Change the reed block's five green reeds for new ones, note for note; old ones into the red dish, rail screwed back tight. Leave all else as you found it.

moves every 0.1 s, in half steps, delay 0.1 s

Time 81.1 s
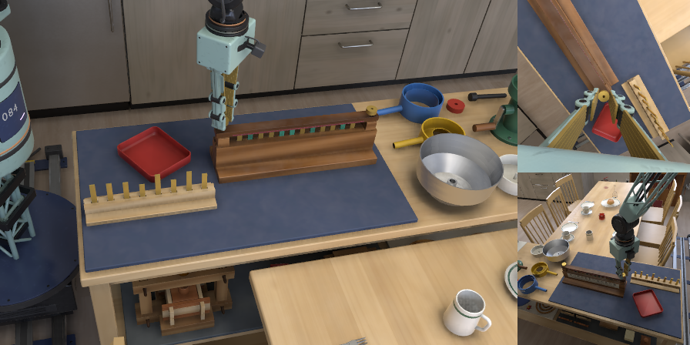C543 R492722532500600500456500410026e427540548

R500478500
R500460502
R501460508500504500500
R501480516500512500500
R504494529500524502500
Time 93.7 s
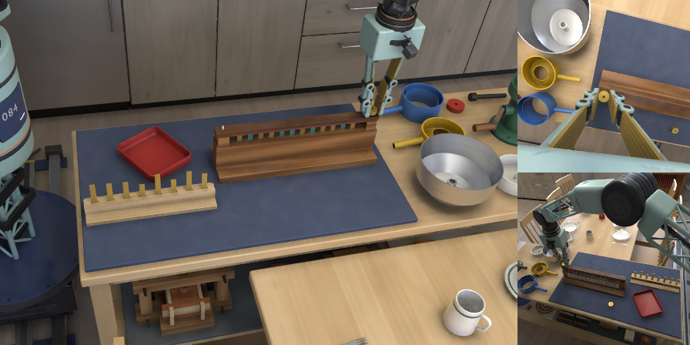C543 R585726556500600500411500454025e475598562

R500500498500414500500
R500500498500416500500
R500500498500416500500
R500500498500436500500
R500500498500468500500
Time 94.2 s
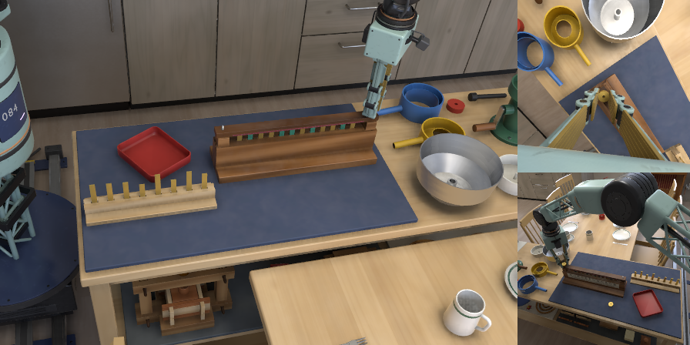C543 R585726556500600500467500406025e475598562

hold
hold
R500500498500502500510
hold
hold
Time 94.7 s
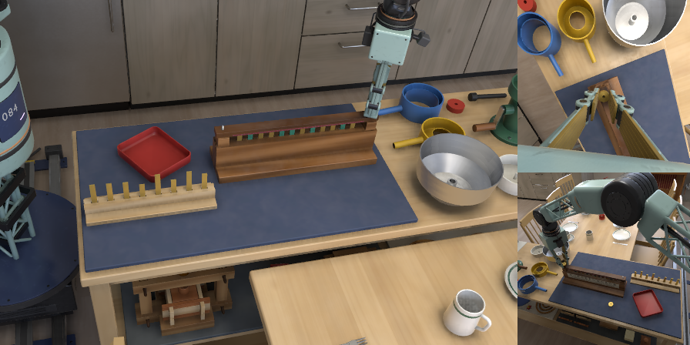C543 R585726556500600500474500403028e475598562

hold
R500500502
R500500502498522500500
R500500500498554500500
R500500500500578500500
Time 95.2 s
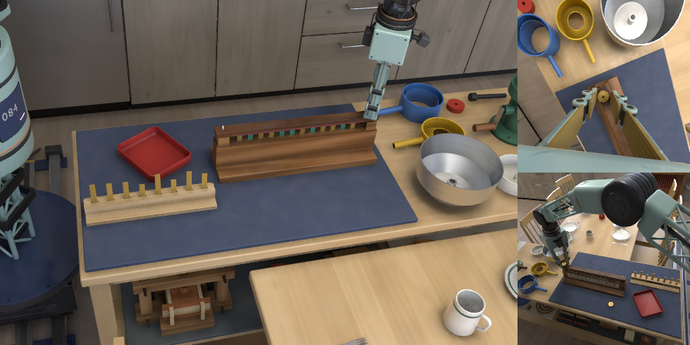C543 R585726556500600500464500407035e475598562

R500500500500588500500
R500500500500588500500
R500500502500586500500
R500500500500586500500
R500500500500586500500
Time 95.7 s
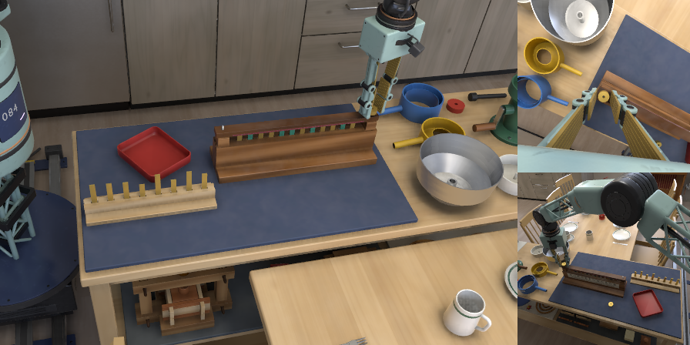C543 R585726556500600500409500458035e475598562

R500500500500586500500
R500500500500588500500
R500500500500588500500
R500500500500586500500
R500500500500586500500
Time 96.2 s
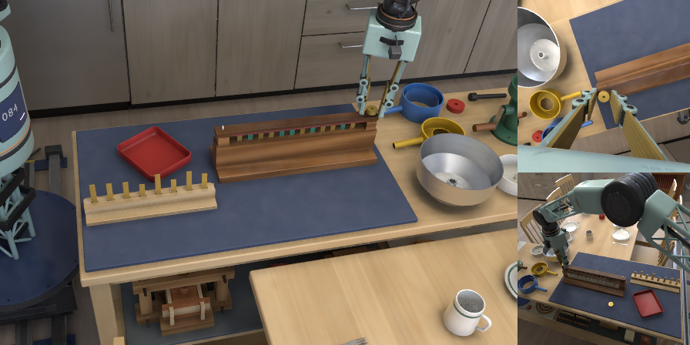C543 R585726556500600500406500534035e475598562

R500500500500586500500
R500500500500586500500
R500500500500586500500
R500500500500586500500
R500500500500586500500
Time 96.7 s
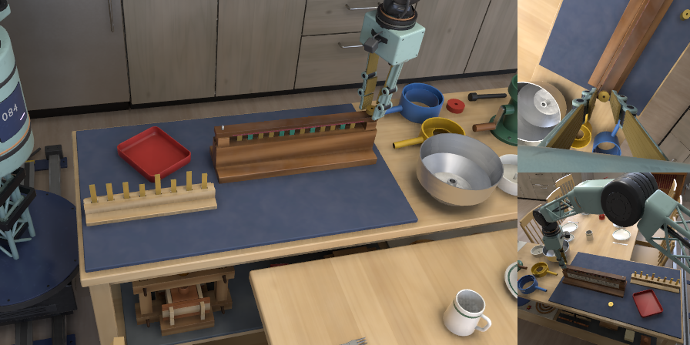C543 R585726556500600500456500590035e475598562

R500500500500586500500
R500500500500586500500
R500500500500586500500
R500500500500586500500
R500500500500586500500
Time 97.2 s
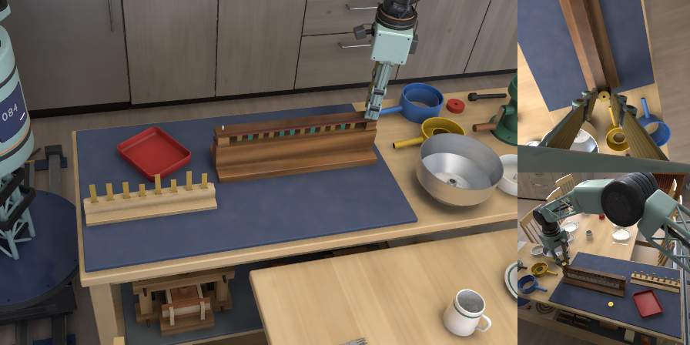C543 R585726555500600500532500595035e475598562

R500500500500586500500
R500500500500586500500
R500500500500586500500
R500500500500586500500
R500500500500588500500
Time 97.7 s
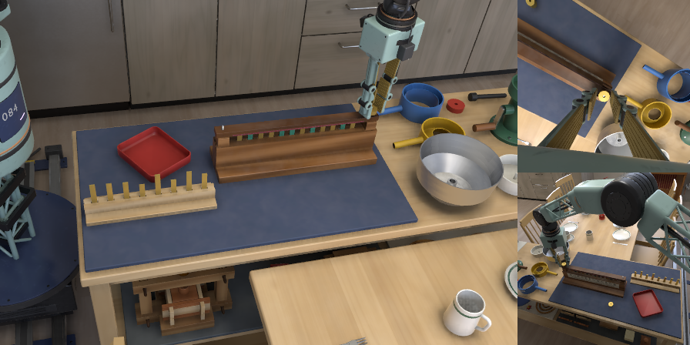C543 R585726555500600500589500546035e475598562

R500500500500586500500
R500500500500586500500
R500500500500586500500
R500500500500586500500
R500500500500586500500
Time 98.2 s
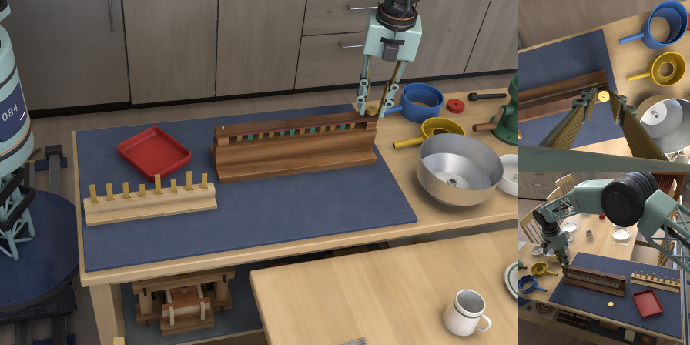C543 R585726555500600500595500470035e476598562

R500500500500586500500
R500500500500586500500
R500500500500586500500
R500500500500586500500
R500500500500584500500
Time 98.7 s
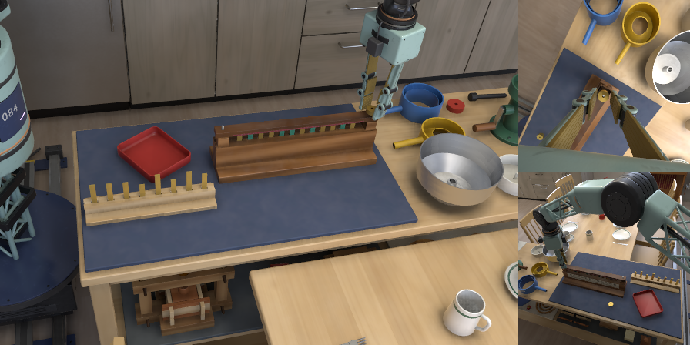C543 R585726555500600500547500412035e476598562

R500500500500558500500
R500500500500526500500
hold
R500500500500500500465
hold
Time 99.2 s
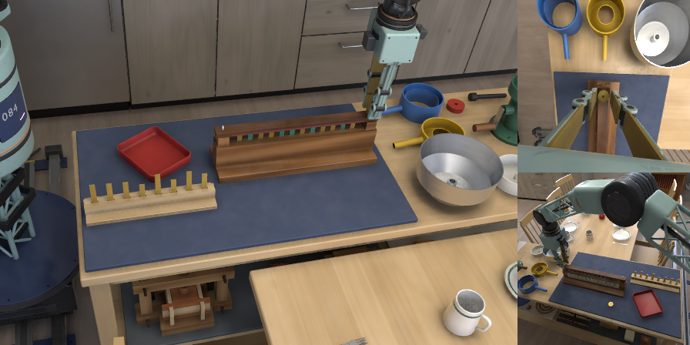C543 R585726555500600500514500401035e476598562

hold
hold
hold
hold
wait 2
R500500500498496500500
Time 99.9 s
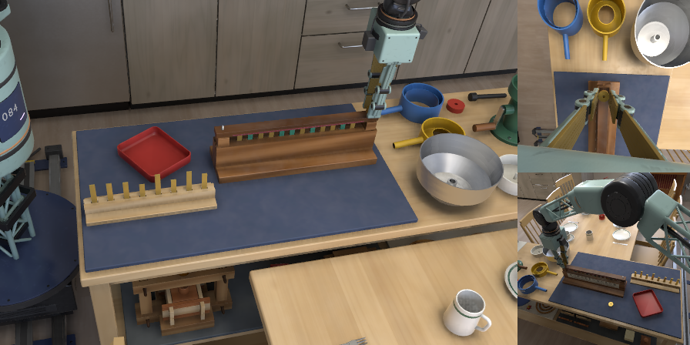C543 R585726556500600500515500401026e476598562

R500500500498472500500
R500500500500440500500
R500500498500418500500
R500500498500412500500
R500500500500414500500
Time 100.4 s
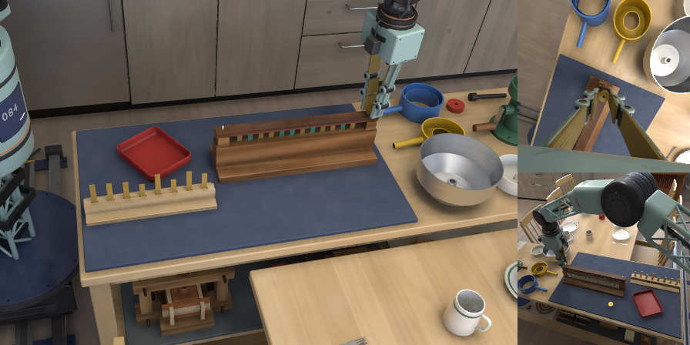C543 R585726556500600500562500421026e476598562

R500500500500414500500
R500500500500414500500
R500500498500414500500
R500500498500414500500
R500500498500412500500
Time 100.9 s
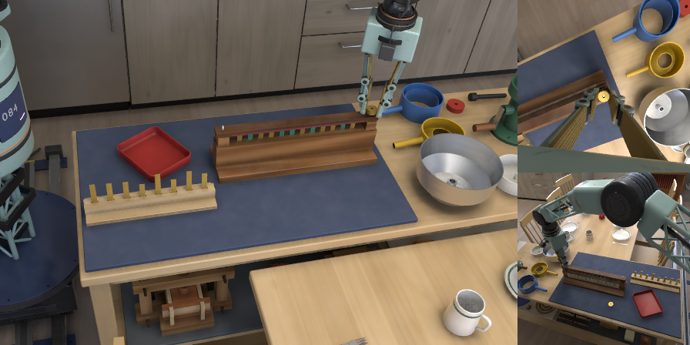C543 R585726556500600500599500487026e475598562

R500500500500414500500
R500500500500414500500
R500500500500414500500
R500500498500414500500
R500500498500414500500
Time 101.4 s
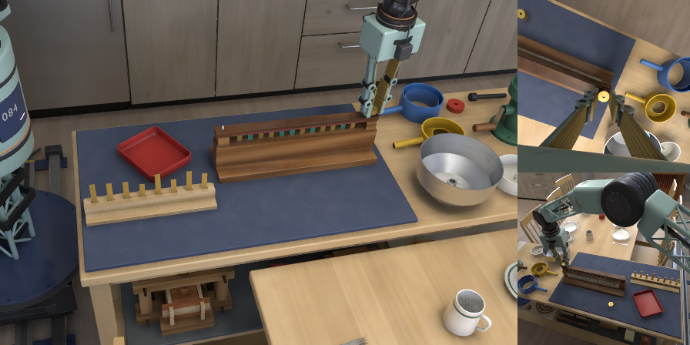C543 R585726556500600500580500560026e475598562

R500500498500414500500
R500500500500414500500
R500500500500412500500
R500500500500412500500
R500500498500414500500
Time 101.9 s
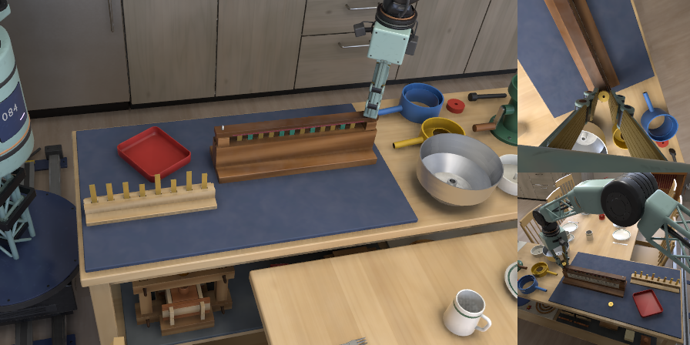C543 R585726556500600500515500599026e475598562

R500500498500414500500
R500500498500414500500
R500500500500414500500
R500500498500414500500
R500500498500414500500
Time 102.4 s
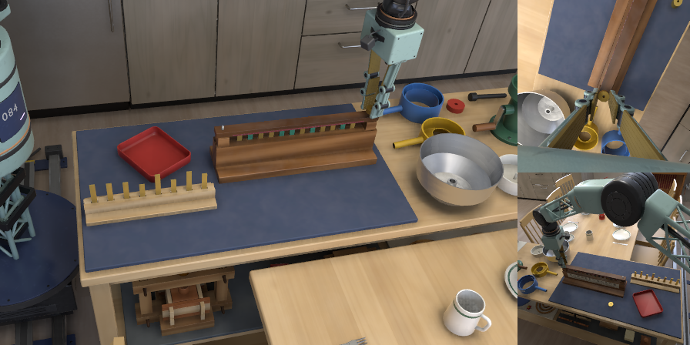C543 R585726556500600500442500581026e475598562

R500500498500414500500
R500500498500414500500
R500500498500414500500
R500500498500414500500
R500500498500414500500
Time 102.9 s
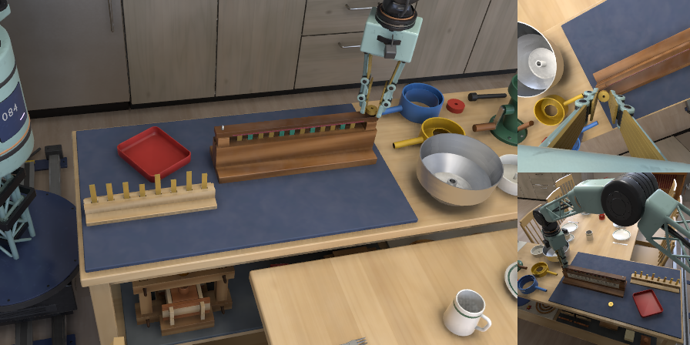C543 R585726556500600500402500517026e475598562

R500500498500412500500
R500500498498412500500
R500500498498414500500
R500500498498414500500
R500498498500414500500
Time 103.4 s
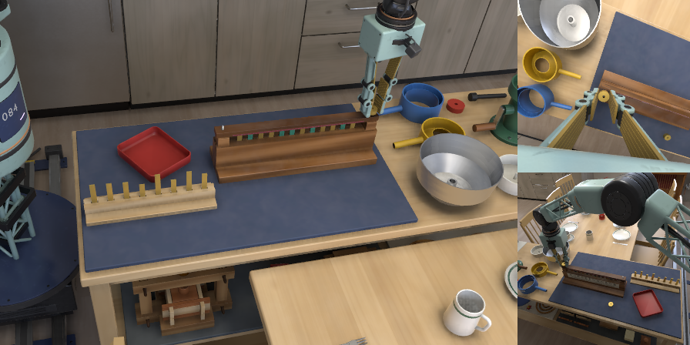C543 R585726556500600500418500443026e475598562

R500498498500414500500
R500498498500414500500
R500498498500418500500
R500498498500448500500
R500500498500480500500
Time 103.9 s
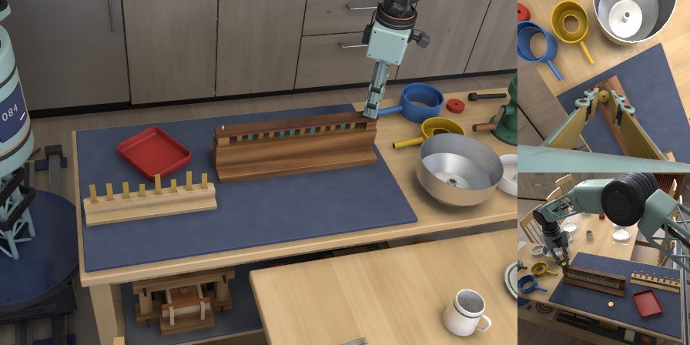C543 R585726556500600500472500404026e475598562

hold
R500500498500500500500
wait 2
R500500498500502500510
R500500498500502500508
hold
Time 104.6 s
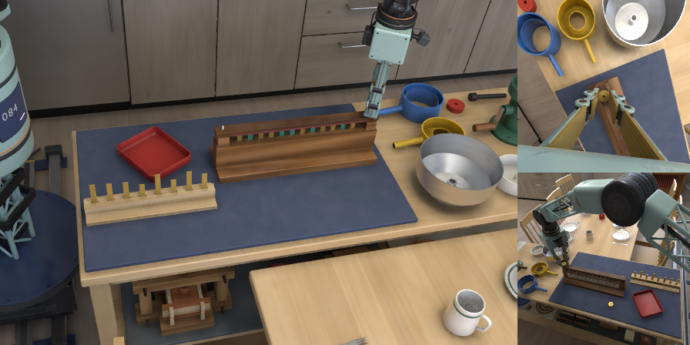C543 R585726555500600500474500404033e475598562

R500500502500500500500
R500500502500506500500
R500500500500534500500
R500500500500566500500
R500500500500584500500
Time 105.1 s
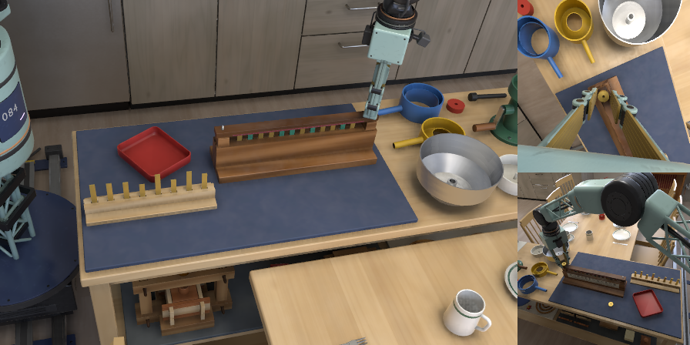C543 R585726555500600500459500409035e475598562

R500500500500588500500
R500498500500586500500
R500500500500586500500
R500500500500586500500
R500500500500586500500
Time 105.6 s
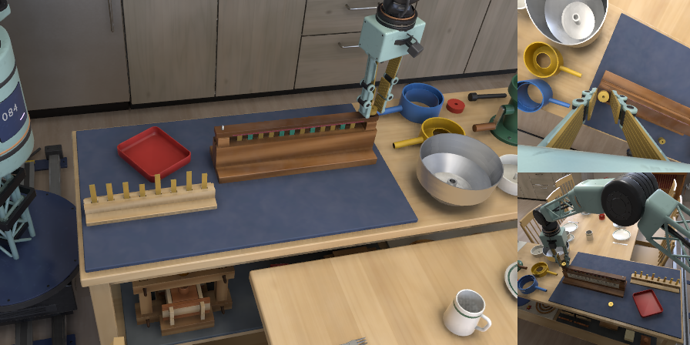C543 R585725555500600500407500464035e475598562

R500500500500586500500
R500500500500588500500
R500500500500586500500
R500500500500586500500
R500500500500586500500
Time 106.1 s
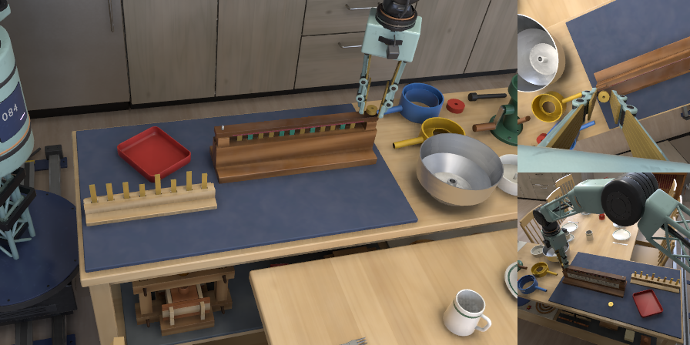C543 R585725555500600500408500539035e475597562

R500500500500586500500
R500500500500586500500
R500498502500586500500
R500500502500586500500
R500500500500586500500
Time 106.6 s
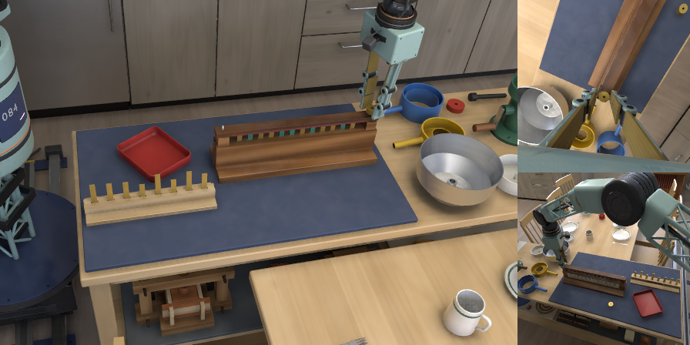C543 R585725556500600500462500592035e475597562

R500500498500586500500
R500500500500586500500
R500500500500586500500
R500500500500588500500
R500502500500586500500
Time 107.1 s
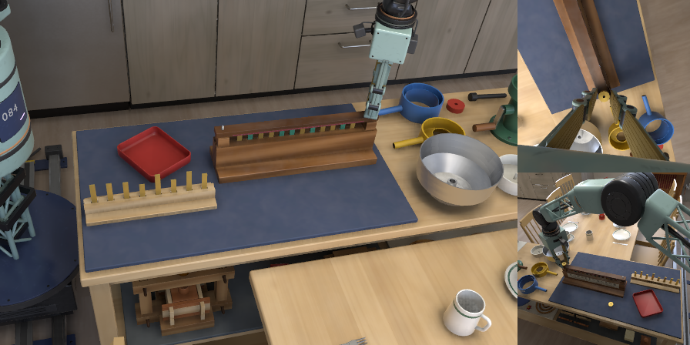C543 R585725556500600499537500593035e475598563

R500502500500586500500
R500500500500586500500
R500500500500586500500
R500500500500586500500
R500500500500586498500
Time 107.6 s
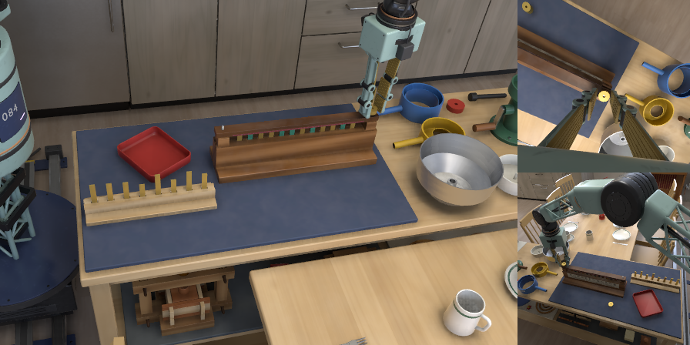C543 R585726555500600499592501540035e475598563

R500500500500586498500
R500500500500588500500
R500500500500586500500
R500500500500586500500
R500498500500586500500
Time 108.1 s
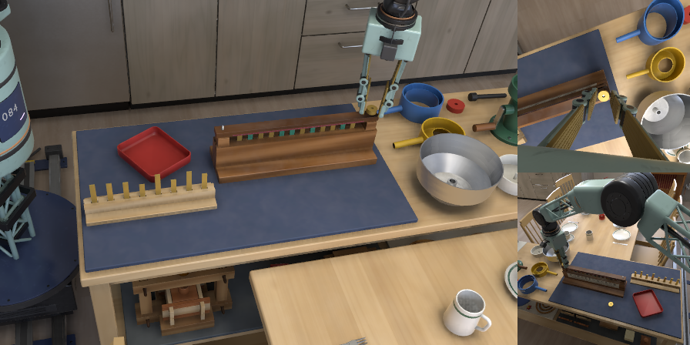C543 R585726555500600499593500465035e475598562

R502500500500586500500
R500502500500586500500
R500500500500586498500
R500500500500588498500
R500500500500576500500
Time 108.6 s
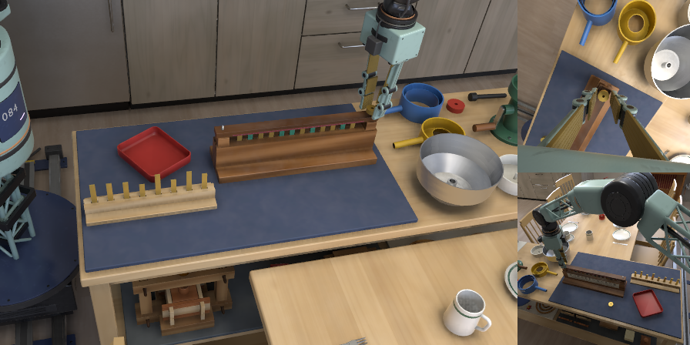C543 R585725555500600500542500409035e475598562

R500500500500546500500
hold
hold
R500500500500498500465
hold
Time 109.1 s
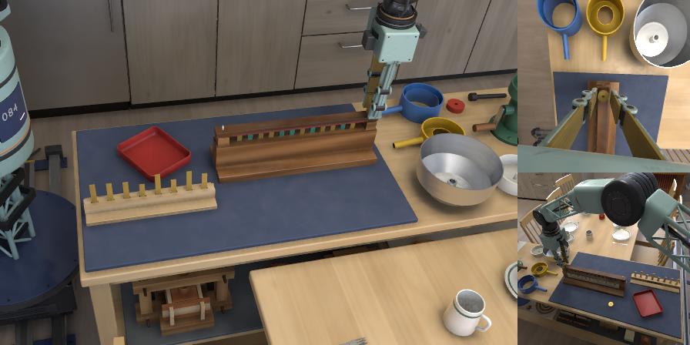C543 R585726555500600500515500401035e475598562

hold
hold
hold
hold
R500500500500490500500
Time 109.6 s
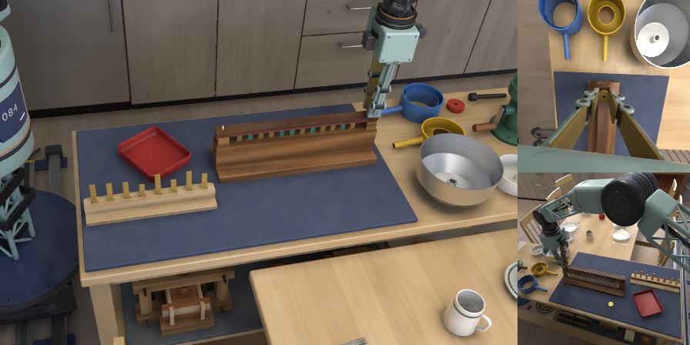C543 R585726556500600500515500401025e475598562

R500500500500458500500
R500500500500430500500
R500500498500416500500
R500498498500414500500
R500498498500412500500
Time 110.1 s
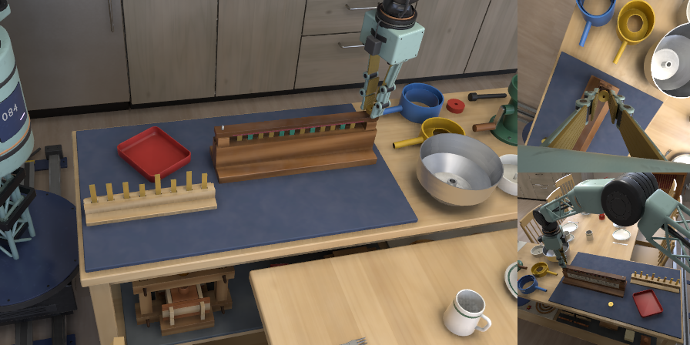C543 R585726556500600500566500425025e475598562

R500498500500414500500
R500498500500414500500
R500498500500414500500
R500498498500414500500
R500498498500414500500
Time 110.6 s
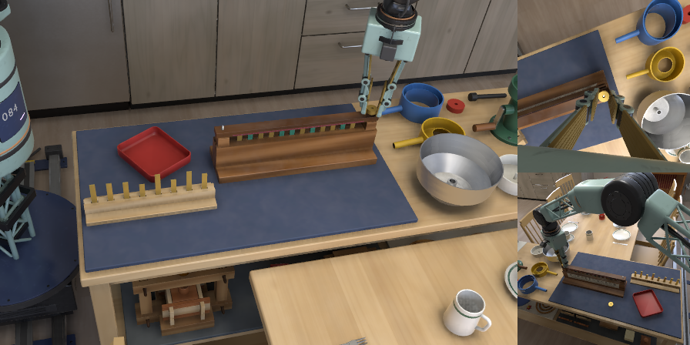C543 R585725556500600500600500493025e475598562

R500498498500414500500
R500498500500414500500
R500498500500412500500
R500498500500412500500
R500498498500414500500
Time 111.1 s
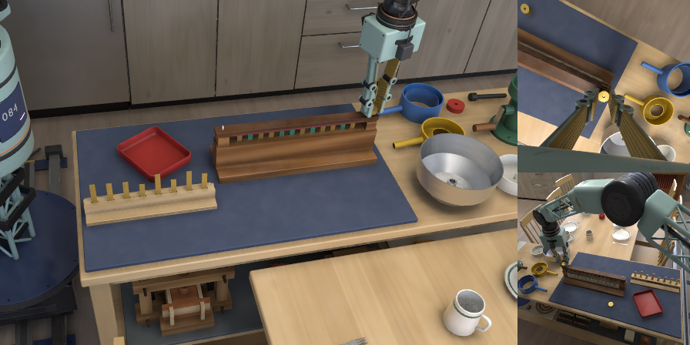C543 R585725556500600500576500565025e475598562

R500498498500414500500
R500498498500414500500
R500498500500414500500
R500498500500414500500
R500498500500412500500
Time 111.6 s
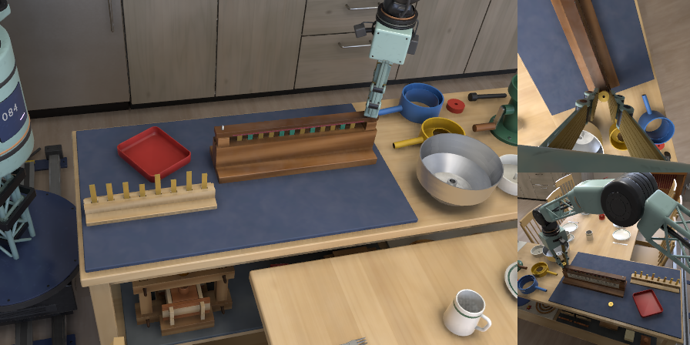C543 R585725556500600500509500600025e475598562

R500498498500412500500
R500498498500414500500
R500498498500414500500
R500498500500414500500
R500498500500414500500
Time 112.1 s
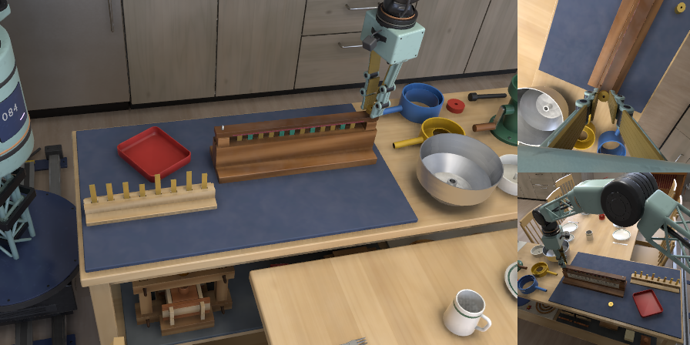C543 R585725556500600500437500577025e475598562

R500498498500414500500
R500498498500412500500
R500498498500412500500
R500498498500414500500
R500498498500414500500
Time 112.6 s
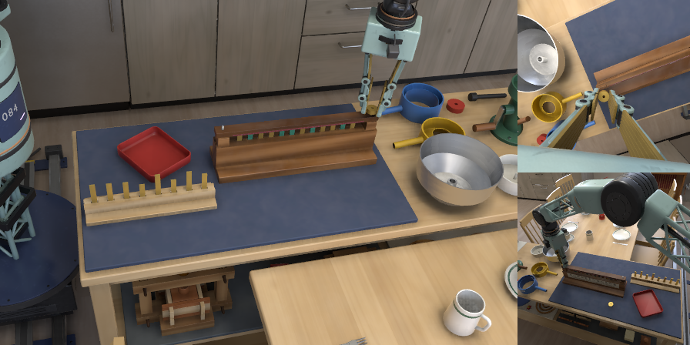C543 R585725556500600500401500511025e475598562

R500498498500414500500
R500498498500414500500
R500498498500414500500
R500498498500412500500
R500498498500414500500
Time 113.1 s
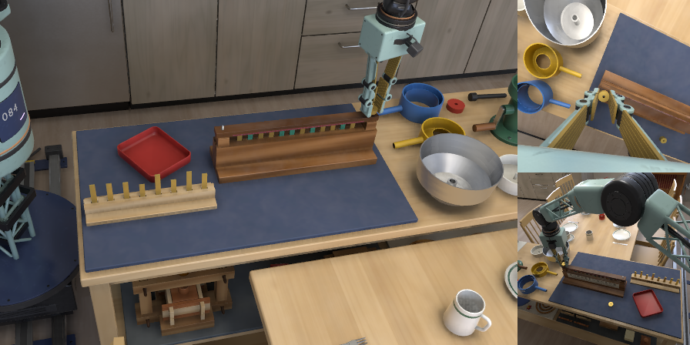C543 R585725556500600500422500438025e475598562

R500498498500414500500
R500498498500414500500
R500498498500428500500
R500498498500462500500
hold
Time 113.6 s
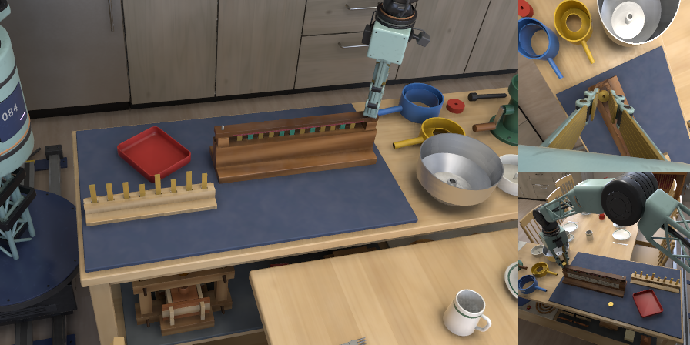C543 R585725556500600500473500404025e475597562

R500498498500500500500
hold
hold
R500498498500500500510
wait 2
R500500502500502500500
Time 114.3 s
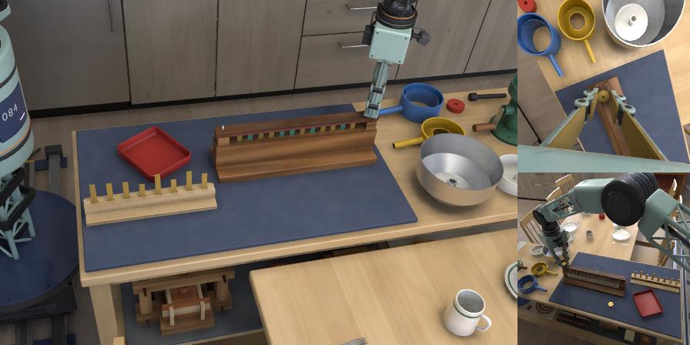C543 R585725555500600500474500403035e475597562

R500502502500518500500
R500500502500548500500
R500500500500574500500
R500500500500586500500
R500500500500588500500
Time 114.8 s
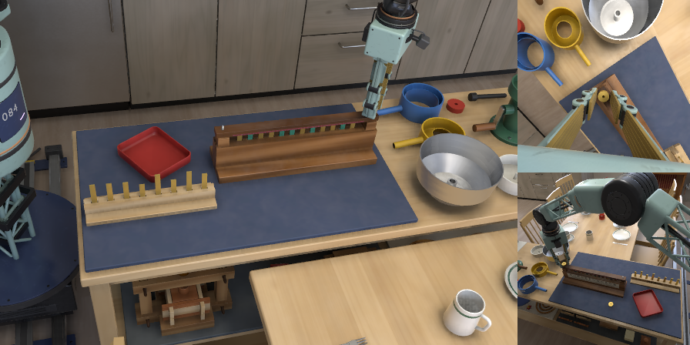C543 R585725556500600500441500420035e475597562

R500500500500586500500
R500500500500586500500
R500500500500586500500
R500500500500586500500
R500500500500586500500
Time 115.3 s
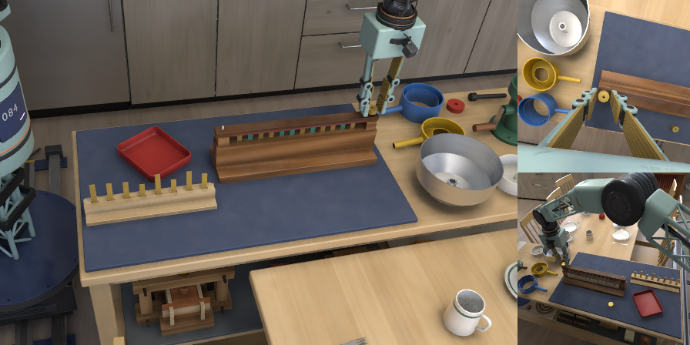C543 R585725555500600500401500485035e475597562

R500500500500586500500
R500500500500586500500
R500500500500586500500
R500500500500586500500
R500502500500586500500
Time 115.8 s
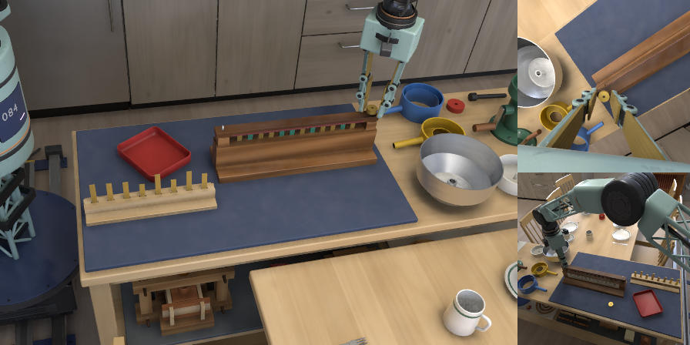C543 R585725555500600500419500558035e475598562

R500500500500586500500
R500500500500588500500
R500500500500588500500
R500500500500586500500
R500500500500586500500
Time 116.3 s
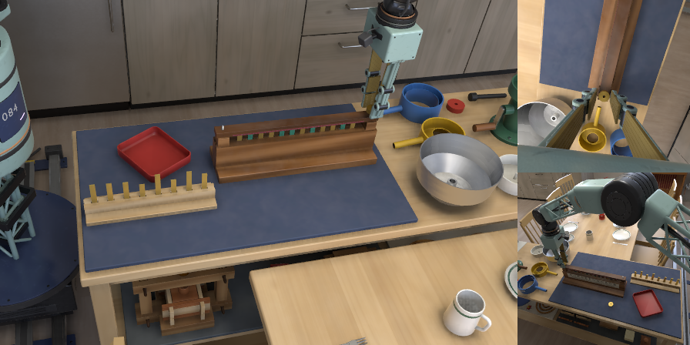C543 R585725555500600500483500599035e475598562

R500500500500586500500
R500500500500586500500
R500500500500586500500
R500500500500586498500
R500500500500586498500
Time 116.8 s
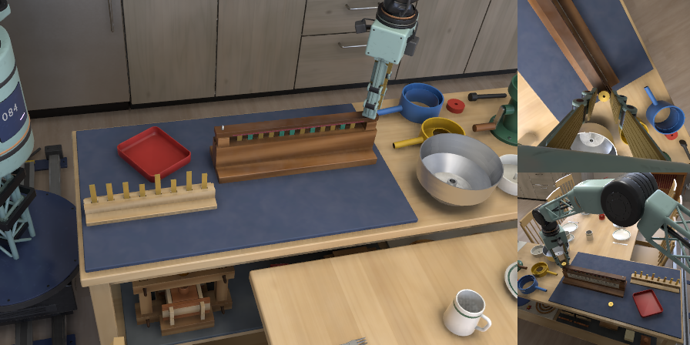C543 R585725555500600500557500582035e475598562

R500500500500586500500
R500500500500586500500
R500500500500588500500
R500500500500586500500
R500500500500586500500
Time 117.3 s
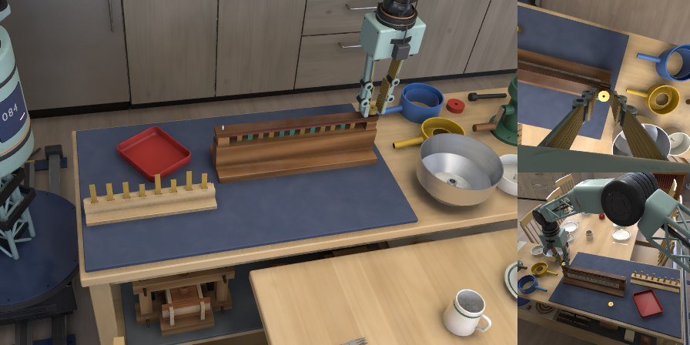C543 R585725555500600500598500519035e475598562

R500502500500586500500
R500500500500586500500
R500500500500586500500
R500500500500586500500
R500500500500586498500
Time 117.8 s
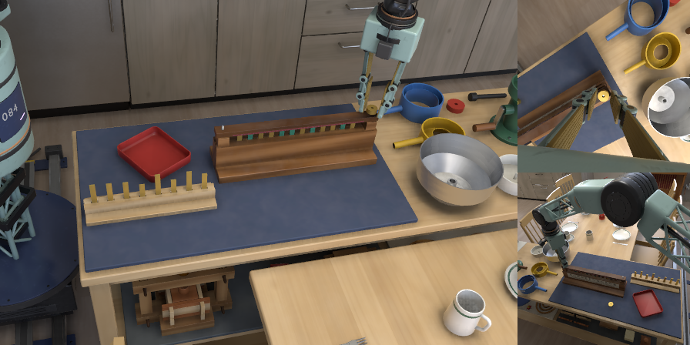C543 R585725555500600500584500445035e475598562

R500500500500586498500
R498500500500586500500
R500498500500586500500
R500500500500564500500
R500500502500532500500
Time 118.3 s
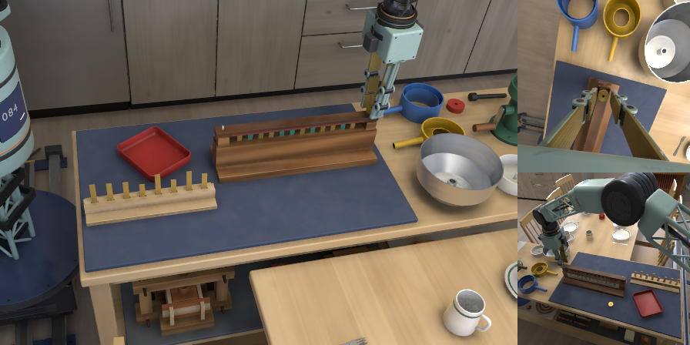C543 R585725555500600500522500402035e475598562

hold
R500500500500500500465
hold
hold
hold
